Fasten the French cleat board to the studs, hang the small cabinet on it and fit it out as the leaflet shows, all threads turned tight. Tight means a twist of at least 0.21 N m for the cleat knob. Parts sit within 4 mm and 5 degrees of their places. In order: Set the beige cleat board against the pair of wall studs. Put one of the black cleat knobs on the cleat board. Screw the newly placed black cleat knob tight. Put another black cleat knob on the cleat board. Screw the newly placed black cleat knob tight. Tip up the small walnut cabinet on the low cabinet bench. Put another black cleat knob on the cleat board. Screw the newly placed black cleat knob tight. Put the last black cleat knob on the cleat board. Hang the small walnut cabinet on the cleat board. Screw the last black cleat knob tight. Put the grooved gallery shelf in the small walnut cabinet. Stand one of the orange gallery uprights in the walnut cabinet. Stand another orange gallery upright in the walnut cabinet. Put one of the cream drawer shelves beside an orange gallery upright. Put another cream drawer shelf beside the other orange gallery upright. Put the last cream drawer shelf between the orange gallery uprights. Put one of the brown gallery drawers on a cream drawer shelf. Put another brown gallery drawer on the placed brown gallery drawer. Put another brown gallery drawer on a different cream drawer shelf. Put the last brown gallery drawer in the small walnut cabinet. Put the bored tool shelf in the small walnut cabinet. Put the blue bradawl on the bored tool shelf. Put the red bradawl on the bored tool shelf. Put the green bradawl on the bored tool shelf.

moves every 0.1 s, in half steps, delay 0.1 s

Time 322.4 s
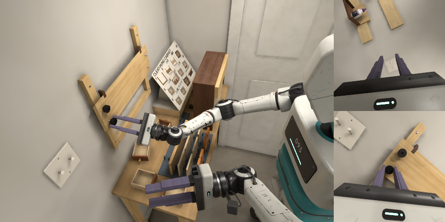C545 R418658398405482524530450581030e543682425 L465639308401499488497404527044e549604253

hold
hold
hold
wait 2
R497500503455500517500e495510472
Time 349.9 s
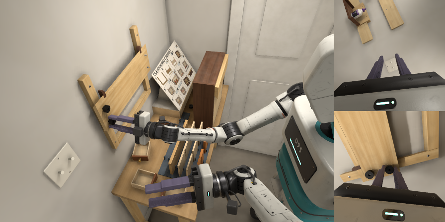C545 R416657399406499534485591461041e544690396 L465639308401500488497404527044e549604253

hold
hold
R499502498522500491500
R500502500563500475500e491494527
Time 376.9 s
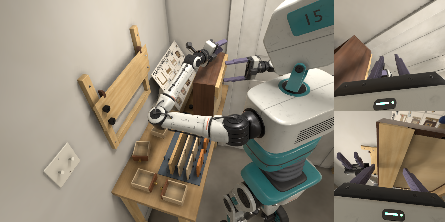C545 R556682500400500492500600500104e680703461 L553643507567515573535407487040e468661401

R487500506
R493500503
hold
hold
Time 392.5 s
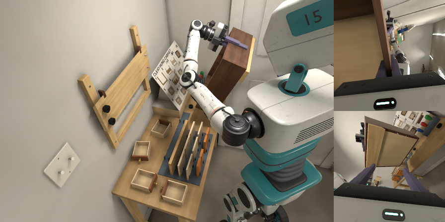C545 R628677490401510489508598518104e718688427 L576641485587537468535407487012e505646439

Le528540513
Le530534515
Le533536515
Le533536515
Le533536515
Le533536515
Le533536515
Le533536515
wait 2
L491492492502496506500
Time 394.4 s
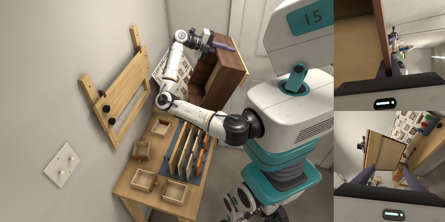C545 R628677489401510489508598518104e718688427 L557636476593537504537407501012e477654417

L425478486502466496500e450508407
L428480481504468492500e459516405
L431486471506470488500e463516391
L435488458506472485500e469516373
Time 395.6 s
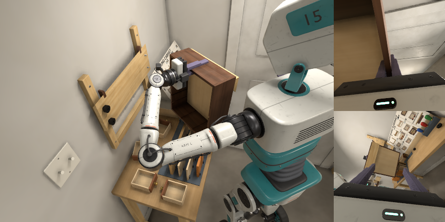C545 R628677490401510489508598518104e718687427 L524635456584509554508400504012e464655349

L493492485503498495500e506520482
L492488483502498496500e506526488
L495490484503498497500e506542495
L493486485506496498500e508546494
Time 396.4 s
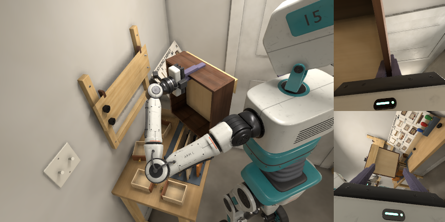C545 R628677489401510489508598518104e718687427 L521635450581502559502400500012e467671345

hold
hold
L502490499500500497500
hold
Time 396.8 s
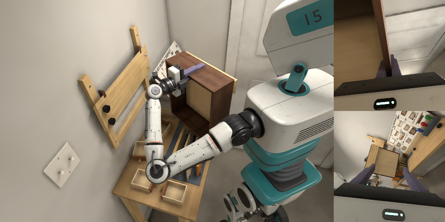C545 R628677489401510489508598518104e718687427 L520635450581502559502400500012e468672345

L502492499502500496500
hold
hold
hold
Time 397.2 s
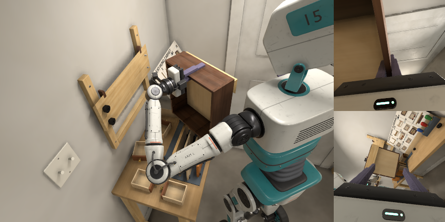C545 R628677489401510489508598518104e718687427 L520635450581500559500400500012e468673345

hold
hold
L504490499
L504490499500500497500
hold
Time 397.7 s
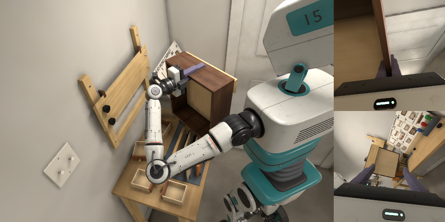C545 R628677489401510489508598518104e718687427 L520635450581500559501400500012e468672345

hold
hold
R498506491
R496516483
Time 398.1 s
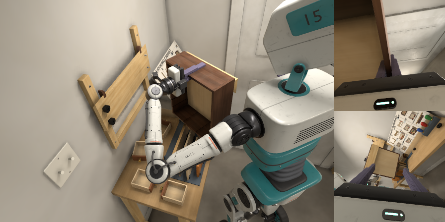C545 R628677489401510489508598518104e718687427 L520635450581500559500400501012e468672345

R494522477
R493526472
R493524475
R494518479
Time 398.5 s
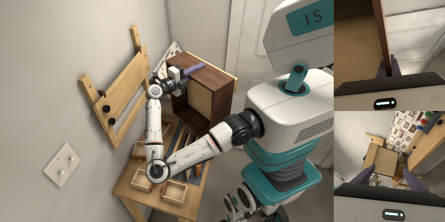C545 R626682485401510489508598518104e717691423 L520635450581500559500400501012e468672345

R498510488
hold
hold
hold
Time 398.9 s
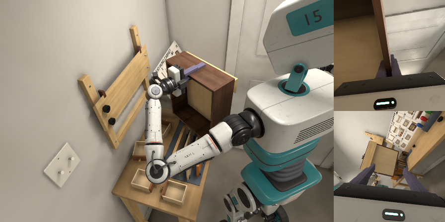C545 R625684482401510489508598518104e716692420 L520635450581500559500400501012e468672345

hold
B500500503
B500500511
B500500522
R499500498 B500500534
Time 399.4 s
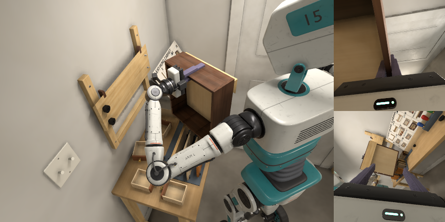C545 R623684483401510487508598518104e716692422 L519635448579500561500400500012e468672343

L499492496 B500500545
B500500554
B500500562
B500500569
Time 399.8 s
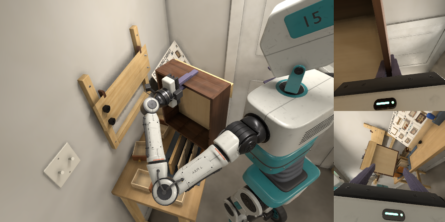C545 R610684485404510475506598519104e709692436 L511635438571501570500400501012e474672327

R500498500 B500500574
B500500577
B500500577
B500500576
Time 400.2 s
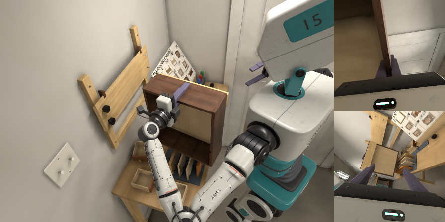C545 R583684484413510452501598519104e694692459 L499635414552501586500400501012e489672300

L504492499 B500500574
B500500570
B500500564
B500500556
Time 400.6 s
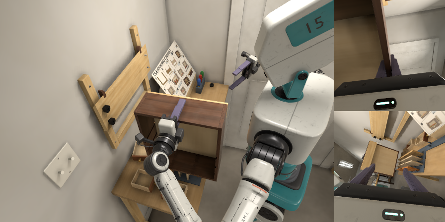C545 R563684479424510436497598519104e673692478 L494635394534501594500400501012e509672277

R504500500 B500500546
B500500536
B500500525
L502492502 B500500514
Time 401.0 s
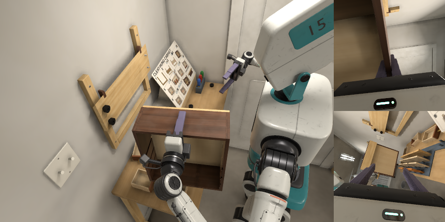C545 R548684472435510425494598519104e658692488 L493635377519501598500400501012e525672265

R504500502 L502492504
hold
hold
hold
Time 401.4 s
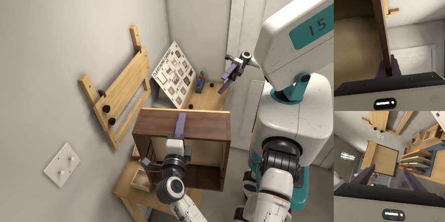C545 R547684472436510424494598519104e656692489 L493635376518500598500400500012e527672264

hold
L502494500 E492500
E468500
E436500
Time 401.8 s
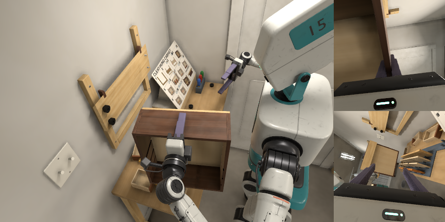C545 R547684472436510424494598519104e656692489 L493635376518500598500400501012e527672264

E406500
E391500
E395500
E419500
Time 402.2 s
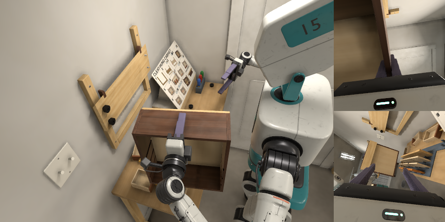C545 R547684472436510424494598518104e656692489 L493635376518500598500400500012e527672264

hold
hold
hold
hold
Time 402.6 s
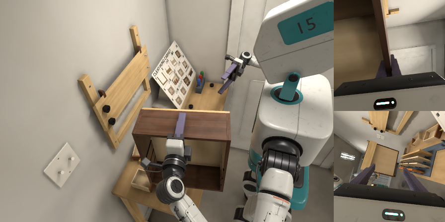C545 R547684472436510424494598519104e656692489 L493635376518500598500400500012e527672264

hold
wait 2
R496508505505500497460
R488520512510500494460
R479538520518500487460
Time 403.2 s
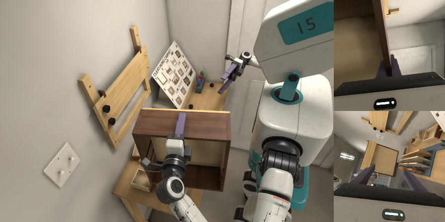C545 R546685472436512424495598520104e655692490 L493635376518500598500400500012e527672264

R469554526526500482500
R460566534533498478500
R456572539538498474463e458418565
R460568538537500475500
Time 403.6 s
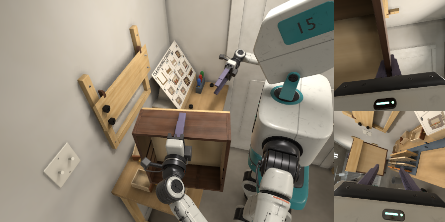C545 R540696477440533427506593537065e650683499 L493635376518500598500400500012e527672264

R468560536531502479500e457450538
R471556537530500480500e447504521
R465560538531500479500e432538511
R459568541534498475500e418542508
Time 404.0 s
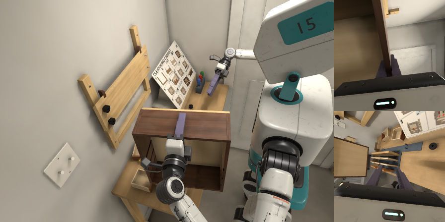C545 R532710485449560438521578559050e639674508 L493635376518500598500400500012e527672264

R459572544537498473500e405536506
R455572546540498473500
R456572548542498472500
R457570549541496471500
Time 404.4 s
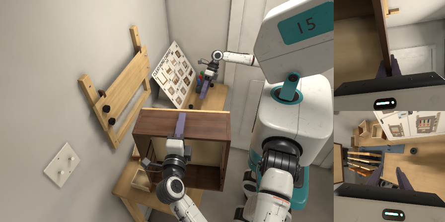C545 R524723493462580453531559575050e619682509 L493635376518500598500400500012e527672264

R457570549539496472500
R459570548539496472500
R463562543536498474500
R469550538530498477500
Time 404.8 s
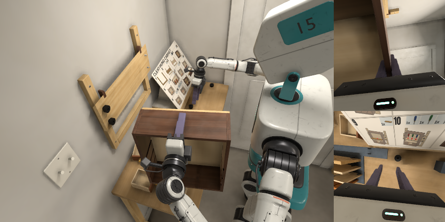C545 R514739504483596478538527588050e596685506 L493635376518500598500400500012e527672264

R479538527523498484500
R486524516515498491500
R494512509507498496500
hold
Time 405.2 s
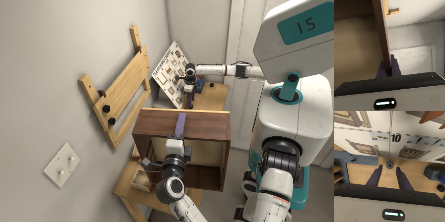C545 R508749512500600499539501592050e582684501 L493635376518500598500400500012e527672264

R502502499
R502502499501500502500
hold
hold
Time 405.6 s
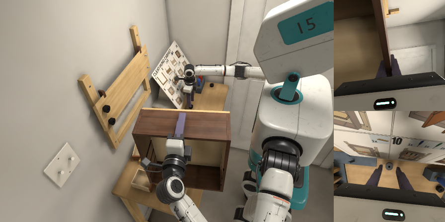C545 R507750512500600500538500592050e582684501 L493635376518500598500400500012e527672264

hold
R502508499
R500518500
R499528498
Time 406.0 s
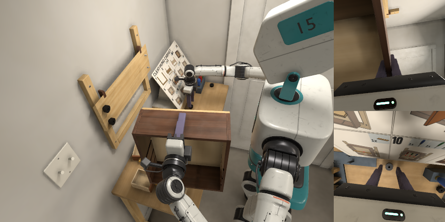C545 R507751512500600500538500592050e582685501 L493635376518500598500400500012e527672264

R499532498
R500528500500500500500
R501522502500500500460
R500512500500500500460
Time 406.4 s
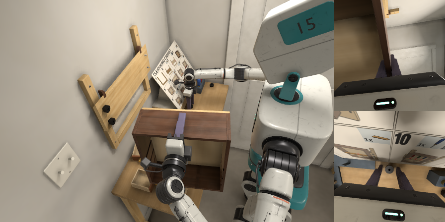C545 R507757512500600500538500592050e581687499 L493635376518500598500400500012e527672264

R500504500500500500460
R500498500
R502498499500500500462
hold
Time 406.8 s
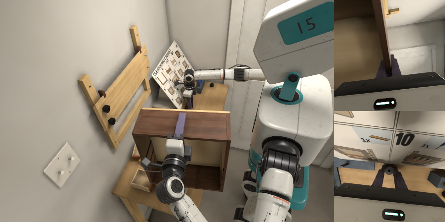C545 R507758512500600500538500592029e581687499 L493635376518500598500400500012e527672264

hold
R500494500
R500488500501500502500
R500474493502496503500
R501462486501490506500
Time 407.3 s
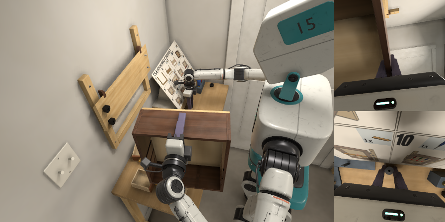C545 R507758512500600500538500592029e581687499 L493635376518500598500400500012e527672264

R496444474505482511500
R491432461508474516500
R483424452513466522500e531486521
R475418447517462527500e529482520
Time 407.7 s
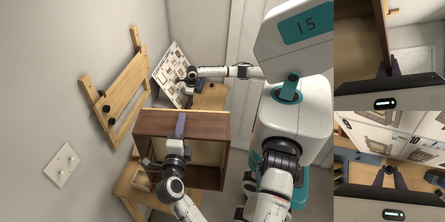C545 R505746506491600504526498597029e586686502 L493635376518500598500400500012e527672264

R464416449520458530500
R459418455523458530500
R451420462527458533500
R448422468531458532500
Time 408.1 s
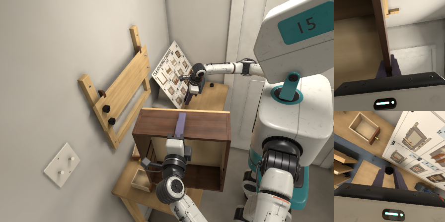C545 R498728495467594513498485599029e591682506 L493635376518500598500400500012e527672264

R445424475535460530500
R444428480538462528500
R444430485540464527500
R447430490543464525500
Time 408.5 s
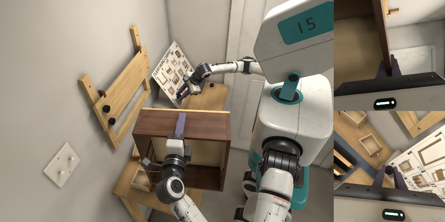C545 R486712490442579522475457587029e590680507 L493635376518500598500400500012e527672264

R451430492546466521500
R453432496547468520500
R457434498550470517500
R460434503553472514500
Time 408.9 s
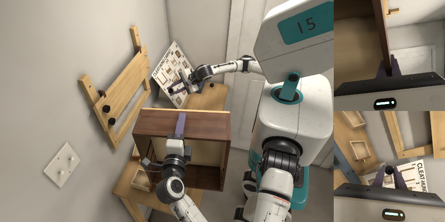C545 R475697488424559528465427559029e588677507 L493635376518500598500400500012e527672264

R464434503554474512500
R469436503555476509500
R472434503556478508500e492470507
R475436506557480505500
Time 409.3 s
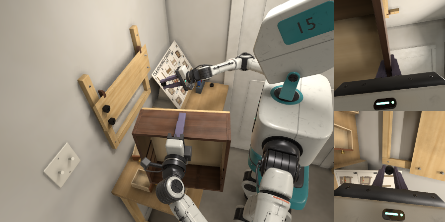C545 R466683488414539532464408517029e585673507 L493635376518500598500400500012e527672264

R481436507558484502500
R483436506559486501500
R486436504560486499500
R489436505559488497500
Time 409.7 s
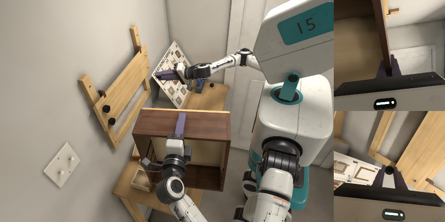C545 R462671489409524534467409477029e584666509 L493635376518500598500400500012e527672264

R492436507560490494500
R496436505560492494500
R499438505560494494500
R500440504559496492500
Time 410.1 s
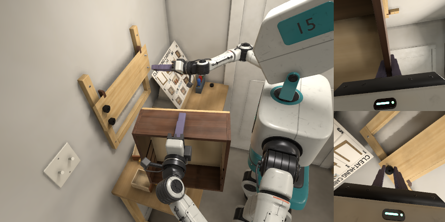C545 R459655490407510534468434432029e583658510 L493635376518500598500400500012e527672264

R499442505556496492500e502454503
R497448507550498490500
R495460508538498493500
R491474505526498496500
